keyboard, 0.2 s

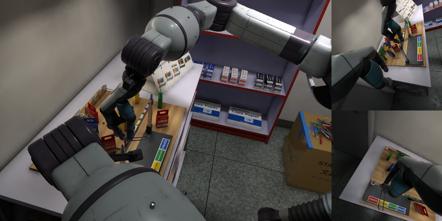R -81 541 582, 30 93 -22, -88 36 31, 0, tips 22 45 153, 24 72 155, 9 56 78. L -137 504 375, 0 100 0, 34 0 -94, 11, tips 21 -36 153, 23 -81 155, 9 -54 93. Base. Camera 756, 5 60 80, 100 -8 0

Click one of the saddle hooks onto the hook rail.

R> d4 f1 s1 i2 e2 j9
